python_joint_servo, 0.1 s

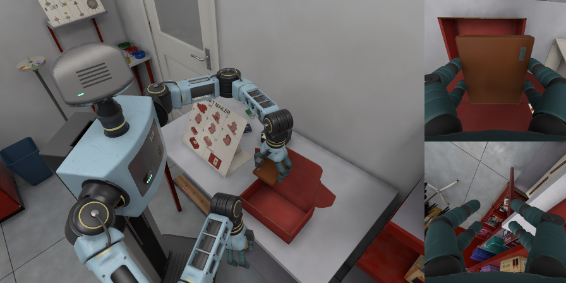R joints 55 39 -73 121 -131 105 171, 411 -137 165, 22 -18 -96, 14 98 -15, 40, tips 18 -28 131, 19 28 131, -19 28 131, -19 -28 131. L joints 85 39 -82 98 -93 95 -157, 484 146 256, -1 0 -100, -82 58 1, 81, tips 19 48 131, 19 -49 131, -19 -49 131, -19 48 131. Torso joints 802. Base. Camera 446 -462 991, -19 69 -70, 98 19 -8
right.servo_j([0.964, 0.674, -1.271, 2.116, -2.290, 1.836, 2.977])
right.gripper.move(0.040)
right.move_thumb(0.018, -0.028, 0.131)
right.move_index(0.019, 0.028, 0.131)
right.move_middle(-0.019, 0.028, 0.131)
right.move_ring(-0.019, -0.028, 0.131)
left.servo_j([1.478, 0.687, -1.434, 1.711, -1.625, 1.665, -2.737])
left.gripper.move(0.081)
left.move_thumb(0.019, 0.048, 0.131)
left.move_index(0.019, -0.049, 0.131)
left.move_middle(-0.019, -0.049, 0.131)
left.move_ring(-0.019, 0.048, 0.131)
torso.move(0.802)
base.move(0.000, 0.000, 0.000)

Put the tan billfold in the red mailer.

right.move_index(0.019, 0.028, 0.132)
left.servo_j([1.363, 0.693, -1.500, 1.698, -1.735, 1.527, -2.747])
left.gripper.move(0.066)
left.move_thumb(0.019, 0.024, 0.130)
left.move_index(0.019, -0.010, 0.126)
left.move_middle(-0.019, -0.011, 0.127)
left.move_ring(-0.019, 0.011, 0.126)
